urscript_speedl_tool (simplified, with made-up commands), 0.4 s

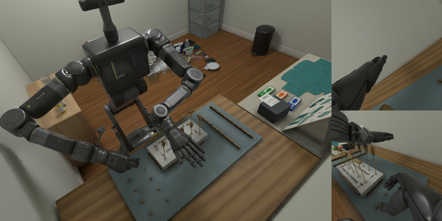R -233 777 449, 31 82 48, 84 0 -55, 41, tips 15 19 125, 24 74 126, 7 75 126, -10 40 66, -21 39 59. L 8 728 400, 31 86 -40, -51 50 70, 29, tips 56 -104 74, 27 -143 97, 4 -153 102, -18 -145 97, -40 -123 85. Base. Camera 878, -7 72 69, 100 10 0

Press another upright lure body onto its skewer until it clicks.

right: speedl(in_tool([-0.001, -0.001, 0.000, 0.00, 0.00, 0.00]), a=5)
right: rq_move(148)
right: set_thumb([0.000, 0.000, 0.000])
right: set_index([0.000, 0.000, 0.000])
right: set_middle([0.000, 0.000, 0.000])
right: set_ring([0.000, 0.000, 0.000])
right: set_little([0.000, 0.000, 0.000])
left: speedl(in_tool([-0.003, 0.011, 0.022, 0.03, 0.00, 0.00]), a=5)
left: rq_move(177)
left: set_thumb([0.000, 0.000, 0.000])
left: set_index([0.000, 0.000, 0.000])
left: set_middle([0.000, 0.000, 0.000])
left: set_ring([0.000, 0.000, 0.000])
left: set_little([0.000, 0.000, 0.000])
set_base([0.000, 0.000, 0.000])
